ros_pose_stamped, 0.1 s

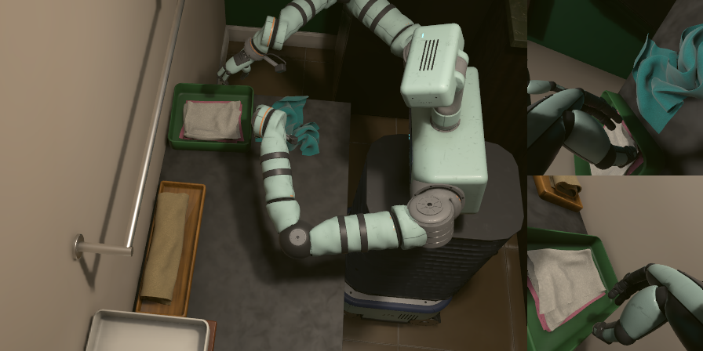R 600 -195 135, 13 -14 -98, 90 44 6, 36, tips 13 15 104, 18 63 106, 3 64 105. L 522 -64 97, 27 2 -96, -5 100 1, 34, tips 13 -16 104, 18 -63 105, 3 -62 105. Base. Camera 444 799 1471, 3 -46 -89, -100 -9 2
right_pose: {position: {x: 0.6004, y: -0.1947, z: 0.1353}, orientation: {x: 0.531, y: 0.842, z: -0.024, w: 0.092}}
right_gripper: {position: 0.0356}
right_thumb: {thumb_x: 0.0126, thumb_y: 0.0153, thumb_z: 0.1043}
right_index: {index_x: 0.0176, index_y: 0.0633, index_z: 0.1055}
right_middle: {middle_x: 0.0035, middle_y: 0.0636, middle_z: 0.1054}
left_pose: {position: {x: 0.5216, y: -0.0645, z: 0.0973}, orientation: {x: -0.023, y: 0.991, z: 0.006, w: 0.135}}
left_gripper: {position: 0.0338}
left_thumb: {thumb_x: 0.0128, thumb_y: -0.0162, thumb_z: 0.1042}
left_index: {index_x: 0.0178, index_y: -0.0626, index_z: 0.1052}
left_middle: {middle_x: 0.0035, middle_y: -0.0625, middle_z: 0.1050}
base: {forward: 0.0000, left: 0.0000, turn_left: 0.000}

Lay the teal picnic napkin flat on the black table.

right_pose: {position: {x: 0.5892, y: -0.2095, z: 0.1305}, orientation: {x: 0.587, y: 0.805, z: -0.028, w: 0.078}}
right_gripper: {position: 0.0358}
right_thumb: {thumb_x: 0.0127, thumb_y: 0.0150, thumb_z: 0.1043}
right_middle: {middle_x: 0.0035, middle_y: 0.0637, middle_z: 0.1054}
left_pose: {position: {x: 0.5164, y: -0.0686, z: 0.0927}, orientation: {x: -0.024, y: 0.991, z: 0.006, w: 0.134}}
left_thumb: {thumb_x: 0.0129, thumb_y: -0.0159, thumb_z: 0.1042}
left_index: {index_x: 0.0178, index_y: -0.0629, index_z: 0.1052}
left_middle: {middle_x: 0.0035, middle_y: -0.0631, middle_z: 0.1050}
